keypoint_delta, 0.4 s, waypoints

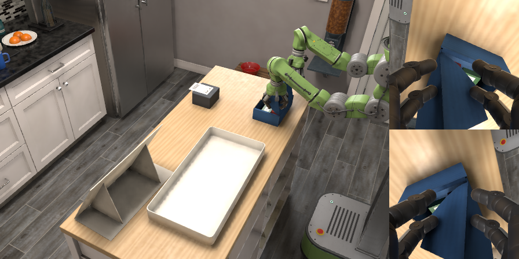R 500 1116 1723, -13 97 -21, 62 -9 -78, 40, tips 18 -28 147, 18 28 147, -18 28 147, -18 -28 147. L 390 1117 1533, 12 97 21, -98 9 15, 40, tips 19 28 146, 18 -28 146, -18 -28 146, -18 28 147. Base. Camera 2133, 0 64 77, 100 1 0

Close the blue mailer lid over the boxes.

R484512508513504495517495489t500500500i500501500m500500500r500501500 L485512508511504493519495492t500500500i500500500m500501500r500498499 B500500500
